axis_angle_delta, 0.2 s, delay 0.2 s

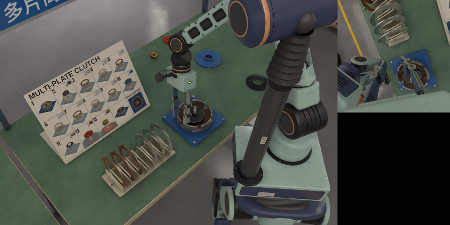R 180 348 139, -31 -4 -95, 72 64 -27, 48. Base. Camera -616 339 1130, 63 4 -78, 7 -100 0

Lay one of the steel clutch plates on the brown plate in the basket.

position: -1.8 0.6 0.0; rotation: 0.41 0.88 -0.23 17.8; gripper: 3.2
base: 0.0 0.0 0.0
